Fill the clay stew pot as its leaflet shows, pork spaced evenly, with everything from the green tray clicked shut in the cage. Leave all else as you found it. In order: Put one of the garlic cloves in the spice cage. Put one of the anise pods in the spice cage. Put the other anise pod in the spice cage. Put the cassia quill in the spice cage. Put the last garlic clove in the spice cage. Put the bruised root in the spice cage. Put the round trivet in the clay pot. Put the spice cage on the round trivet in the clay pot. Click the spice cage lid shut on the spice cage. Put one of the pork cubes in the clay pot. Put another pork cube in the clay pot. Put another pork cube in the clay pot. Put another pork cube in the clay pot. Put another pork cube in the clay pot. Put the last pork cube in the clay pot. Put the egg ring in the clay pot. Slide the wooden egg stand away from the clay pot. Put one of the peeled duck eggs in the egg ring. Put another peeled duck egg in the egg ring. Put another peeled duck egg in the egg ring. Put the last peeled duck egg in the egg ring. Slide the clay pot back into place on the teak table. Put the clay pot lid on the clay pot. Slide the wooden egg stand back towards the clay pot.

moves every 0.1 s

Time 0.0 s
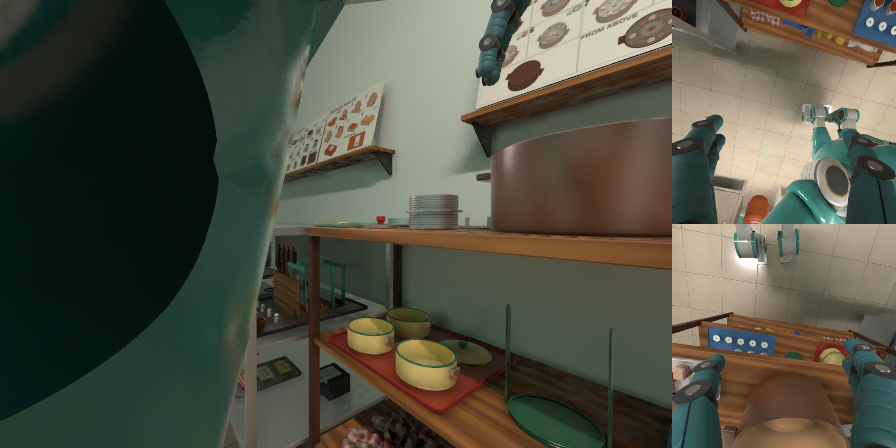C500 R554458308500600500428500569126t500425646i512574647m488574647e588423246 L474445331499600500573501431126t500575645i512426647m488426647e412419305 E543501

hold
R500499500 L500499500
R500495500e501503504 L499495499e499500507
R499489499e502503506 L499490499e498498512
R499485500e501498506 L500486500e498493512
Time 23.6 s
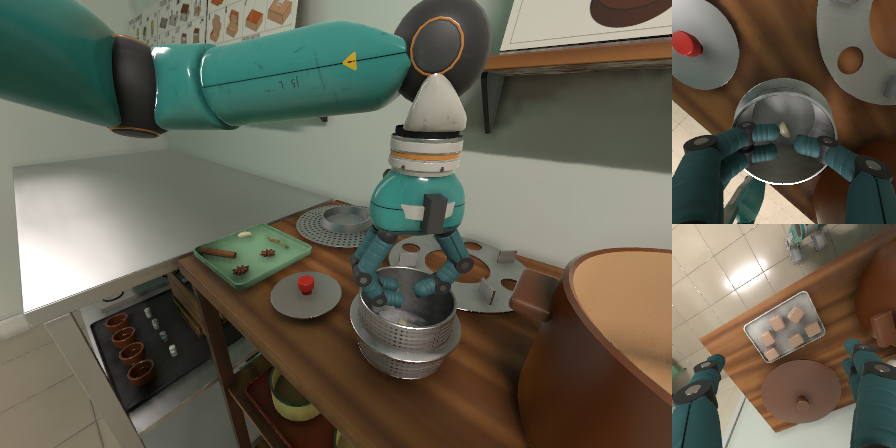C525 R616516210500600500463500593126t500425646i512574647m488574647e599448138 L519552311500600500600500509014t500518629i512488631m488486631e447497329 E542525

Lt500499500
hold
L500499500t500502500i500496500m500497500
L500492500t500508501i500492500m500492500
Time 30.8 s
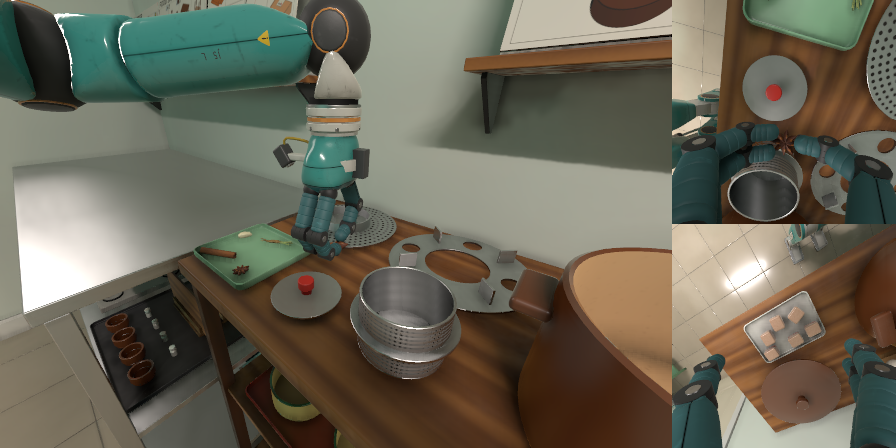C525 R616516210500600500463500593126t500425646i512574647m488574647e599448138 L501545327499600500547501588016t500519630i512487630m488484630e427491330 E542525

L541498464500478500500
L535503468500483500500
L528505475500489499500
L519508483500493499500e520503498
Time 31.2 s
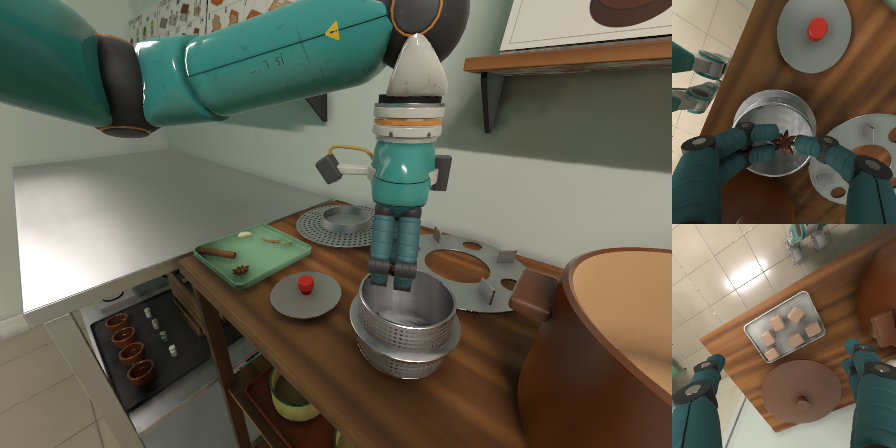C525 R616516210500600500463500593126t500425646i512574647m488574647e599448138 L516546313500600500523500597016t500519630i512487630m488484630e445498329 E542525

L510510492e510498500
L503510497e503498501
L500506499e500499500
hold
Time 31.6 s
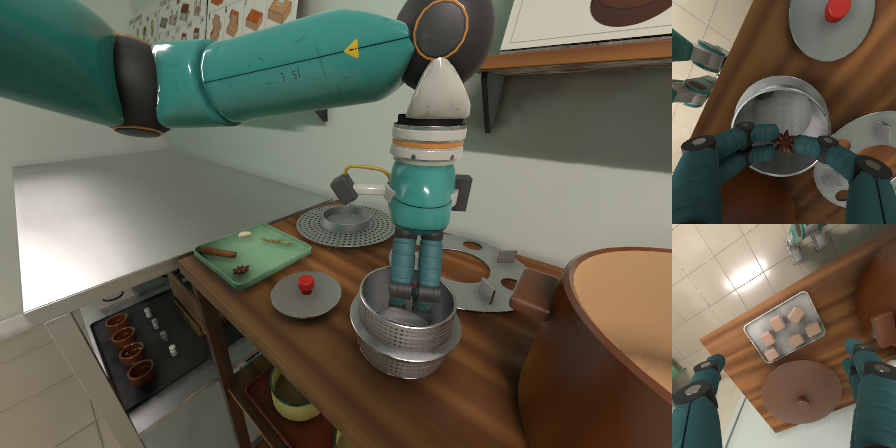C525 R616516210500600500463500593126t500425646i512574647m488574647e599448138 L519549311500600500521500598016t500519630i512487630m488484630e447497330 E542525

hold
hold
hold
Lm500503500
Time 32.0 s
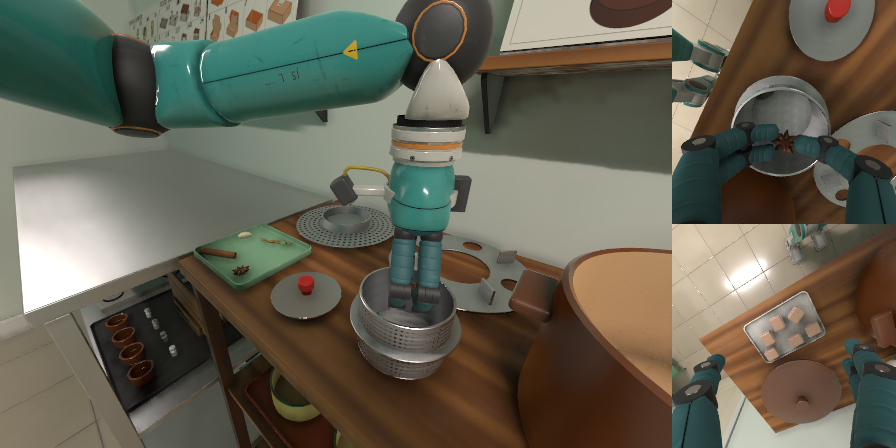C525 R616517210500600500463500593126t500425646i512574647m488574647e599448138 L519550311500600500521500598016t500519630i512487630m488484630e447497329 E542525

Lt500499499m500501500
Lt500501500i500499500m500499500
Lt500502500i500498500m500498500
Lt500504500i500496500m500497500
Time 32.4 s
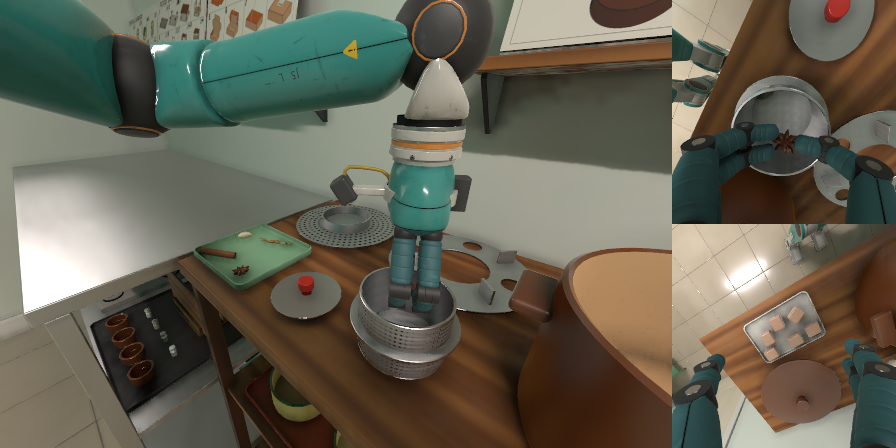C525 R616516210500600500463500593126t500425646i512574647m488574647e599448138 L519549311500600500521500598018t500520630i512486630m488483631e447497329 E542525

Lt500505500i500495500m500495500
Lt500503500i500494501m500496500
Lt500501500i500495501
hold
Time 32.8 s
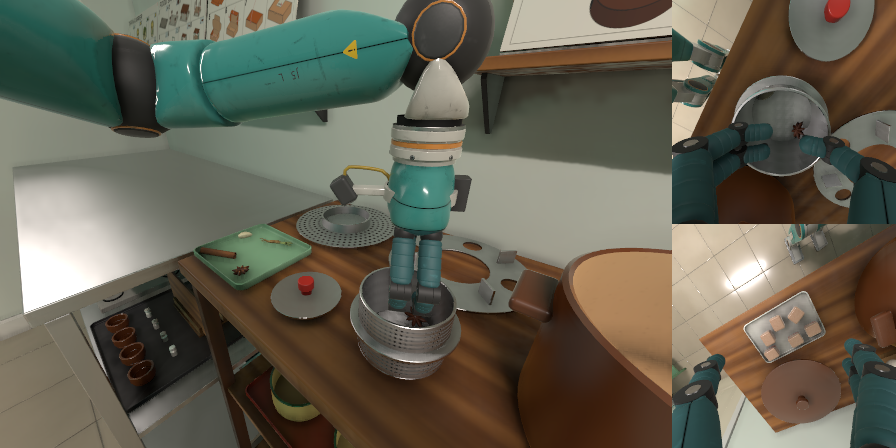C525 R616516210500600500463500593126t500425646i512574647m488574647e599448138 L519549311500600500521500598027t500524629i512480630m488479631e447497329 E542525

Lt500499500i500498500
L500499500t500501500i500497500m500498500
L500492500t500502500i500496500m500497500
L498485501i500497500
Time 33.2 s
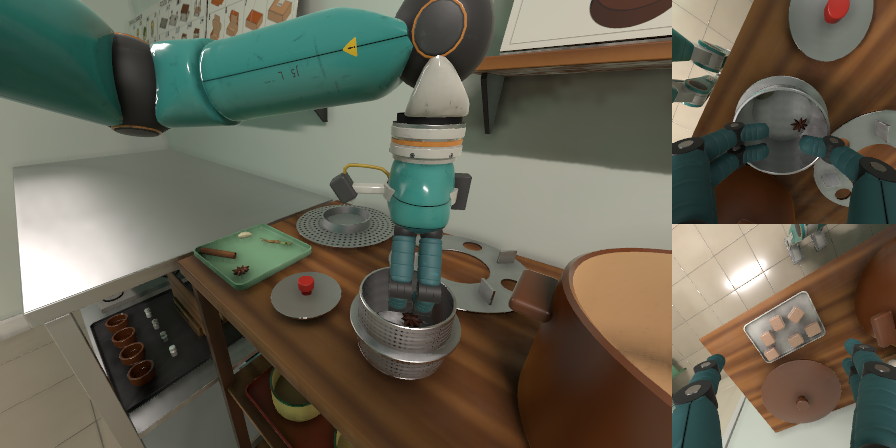C525 R616516210500600500463500593126t500425646i512574647m488574647e599448138 L519548311500600500521500598030t500524629i512477631m488477631e447496330 E542525

L488486507500498500500
L475493516500495500500
L460500526499489500500
L450504533499484500500
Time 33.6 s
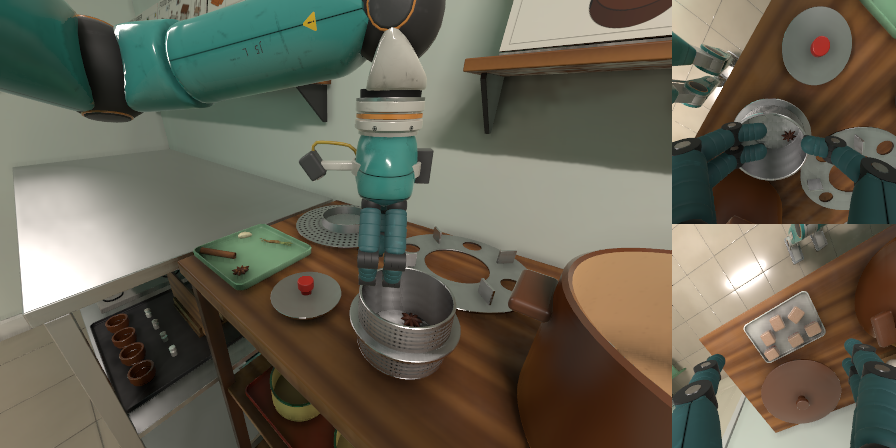C525 R616517210500600500463500593126t500425646i512574647m488574647e599448138 L509545317500600500512500599032t500525629i512476631m488476631e436493331 E542525

L445508535499480500500
L445511536499478500500
L446513535499477500500
L447515535499476499500
